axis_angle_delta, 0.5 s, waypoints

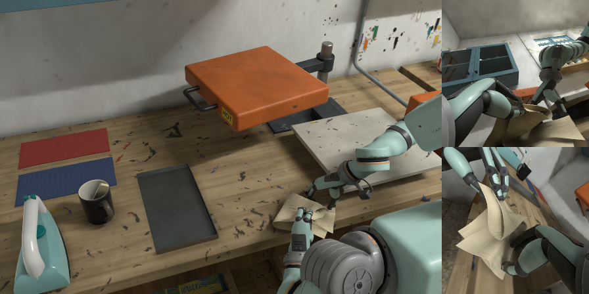R 402 51 13, 0 0 -100, 61 79 0, 31, tips 13 17 104, 18 61 105, 4 61 105. L 340 129 61, 75 -62 -22, -36 -10 -93, 0, tips 13 -32 105, 18 -44 106, 3 -44 106. Camera -271 556 832, 75 -24 -61, -32 -95 -1

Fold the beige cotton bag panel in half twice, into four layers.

right position: -0.1 0.0 -0.1; rotation: 0.24 -0.23 -0.94 0.8; gripper: 3.1; thumb: 0.0 0.1 0.0; index: 0.0 0.0 0.0; middle: 0.0 0.0 0.0
left position: 0.6 0.4 1.2; rotation: -0.85 0.53 -0.02 5.8; thumb: 0.1 -1.2 -0.4; index: -0.1 0.8 -0.3; middle: 0.0 0.4 -0.2
